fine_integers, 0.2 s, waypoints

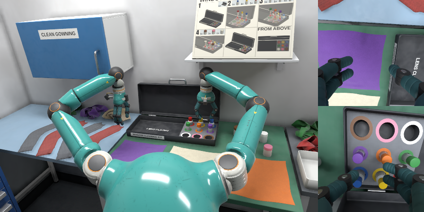R 588 -179 114, 1 2 -100, 7 100 2, 39, tips 0 -29 146, 12 28 147, -12 28 147. L 472 237 168, 0 0 -100, 98 -22 0, 59, tips 0 39 145, 12 -38 147, -12 -37 146. Base. Camera -530 -111 698, 90 14 -42, 12 -99 -8
58814,-17906,11429,1107,31303,266,3929,0,-2880,14597,1151,2768,14689,-1152,2751,14666,47242,23729,16804,24493,19616,13,5918,0,3866,14509,1151,-3788,14665,-1152,-3737,14641,0,0,0

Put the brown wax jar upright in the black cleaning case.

58586,-21731,11429,15,31403,199,4462,0,-3180,14597,1152,2987,14687,-1151,2970,14664,47246,23726,16807,24498,19620,22,5973,0,3894,14511,1152,-3751,14670,-1152,-3719,14648,-3,3,0
